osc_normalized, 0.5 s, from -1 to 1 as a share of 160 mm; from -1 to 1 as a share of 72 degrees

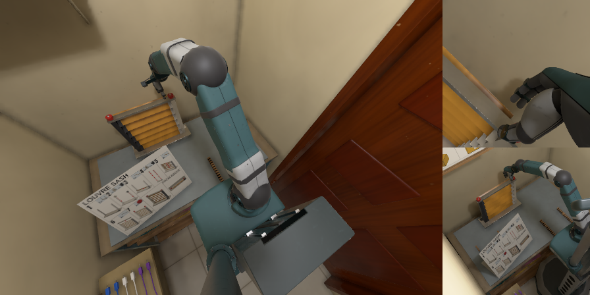R 715 101 1171, 0 2 -100, 99 10 0, 42, tips 15 18 125, 21 75 125, 4 75 126. Base. Camera -1 140 1695, 45 -25 -86, -49 -87 0

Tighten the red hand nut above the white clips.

[-0.001, -0.167, -0.010, -0.007, 0.001, -0.013, 0.12, 0.000, 0.000, 0.000, 0.000, 0.000, 0.000, 0.000, 0.000, 0.000, 0.000, 0.000, 0.000]
